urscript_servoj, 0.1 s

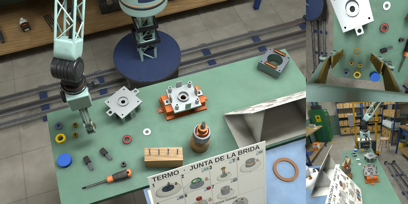R joints 32 56 86 0 38 58, 787 -465 82, 0 1 -100, 100 0 0, 115. Torso joints 235. Base. Camera 1534 -377 1286, -52 14 -85, 30 95 -3
servoj([0.5523, 0.9858, 1.4939, 0.0056, 0.6697, 1.0146])
rq_move(88)
set_torso([0.235])
set_base([0.000, 0.000, 0.0000])

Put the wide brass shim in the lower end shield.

servoj([0.5526, 0.9973, 1.4983, 0.0069, 0.6486, 1.0132])
rq_move(135)
set_base([0.000, 0.000, -0.0001])
